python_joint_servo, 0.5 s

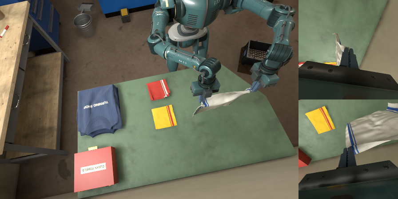R joints 101 20 -80 56 83 -96 37, 631 -159 1141, 23 1 -97, 2 100 1, 2. L joints 105 13 -87 53 89 -93 -51, 627 101 1145, 23 0 -97, 97 -1 23, 2. Torso joints 422. Base. Camera 875 -401 1843, -39 -1 -92, 17 98 -8
right.servo_j([1.756, 0.349, -1.394, 0.978, 1.448, -1.676, 0.639])
right.gripper.move(0.002)
left.servo_j([1.825, 0.224, -1.518, 0.922, 1.552, -1.625, -0.882])
left.gripper.move(0.002)
torso.move(0.422)
base.move(0.000, 0.000, 0.000)

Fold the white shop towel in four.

right.servo_j([1.648, 0.456, -1.428, 1.208, 1.400, -1.578, 0.758])
right.gripper.move(0.000)
left.servo_j([1.740, 0.329, -1.579, 1.161, 1.511, -1.509, -0.746])
left.gripper.move(0.000)
